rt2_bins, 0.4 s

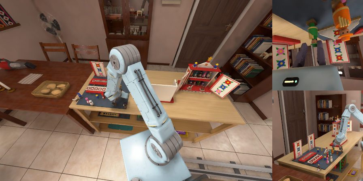R 538 113 75, 51 -38 -77, 61 79 0, 29. Base. Head -19 49. Camera 13 159 711, 62 -21 -76, -32 -95 0

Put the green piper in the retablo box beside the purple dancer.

0 128 126 124 127 128 128 152 128 128 128 128 128
